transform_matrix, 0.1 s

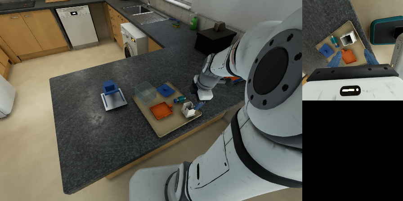R 399 -110 1101, 21 1 -98, -98 4 -21, 72. Camera 2 141 1568, 66 -7 -74, -11 -99 0
matrix: -0.039 -0.978 0.207 0.399 -0.999 0.042 0.013 -0.110 -0.021 -0.206 -0.978 1.101; gripper: 0.072

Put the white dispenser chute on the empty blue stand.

matrix: 0.099 -0.986 0.133 0.412 -0.974 -0.123 -0.188 -0.104 0.202 -0.111 -0.973 1.083
